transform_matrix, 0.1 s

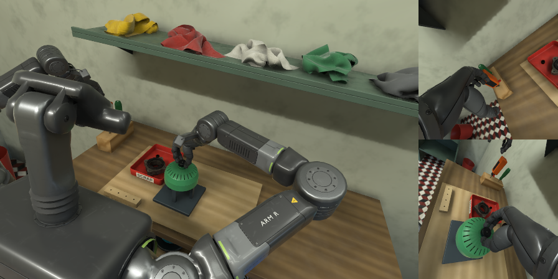R 451 -38 181, 0 0 -100, 45 89 0, 23, tips 15 28 124, 24 65 125, 6 66 125, -10 40 66, -21 39 59. L 501 378 254, 0 0 -100, -100 0 0, 69, tips 15 -5 124, 21 -89 125, 5 -89 125, -12 -89 122, -27 -91 109. Base. Camera -127 -300 711, 79 24 -56, 36 -93 11
right matrix: -0.895 0.446 0.002 0.451 0.446 0.895 0.003 -0.038 -0.001 0.003 -1.000 0.181; gripper: 0.023; thumb: 0.015 0.028 0.124; index: 0.024 0.065 0.125; middle: 0.006 0.066 0.125; ring: -0.010 0.040 0.066; little: -0.021 0.039 0.059
left matrix: 0.001 -1.000 -0.002 0.501 -1.000 -0.001 0.002 0.378 -0.002 0.002 -1.000 0.254; gripper: 0.069; thumb: 0.015 -0.005 0.124; index: 0.021 -0.089 0.125; middle: 0.005 -0.089 0.125; ring: -0.012 -0.089 0.122; little: -0.027 -0.091 0.109
base: 0.000 0.000 0.000

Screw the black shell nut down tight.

right matrix: -0.801 0.598 0.002 0.452 0.598 0.801 0.002 -0.039 0.000 0.002 -1.000 0.181; gripper: 0.008; thumb: 0.017 0.041 0.120; index: 0.023 0.060 0.123; middle: 0.006 0.060 0.122; ring: -0.010 0.040 0.064; little: -0.021 0.039 0.057
left matrix: 0.001 -1.000 -0.002 0.501 -1.000 -0.001 0.002 0.377 -0.002 0.002 -1.000 0.254; gripper: 0.070; thumb: 0.014 -0.004 0.124; ring: -0.012 -0.090 0.122; little: -0.028 -0.091 0.109
